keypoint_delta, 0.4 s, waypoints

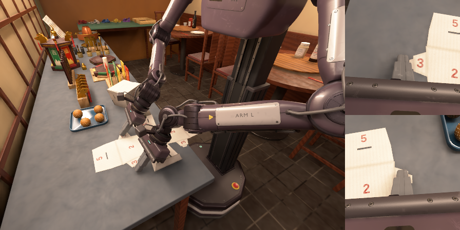R -199 461 468, -57 78 -26, -41 0 91, 0. L -105 462 303, -53 78 -33, -54 0 84, 0. Base. Camera 1237, 1 61 79, 100 -2 0

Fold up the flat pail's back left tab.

R499504501503500495499500503 L496502505498500506502500498 B500500500
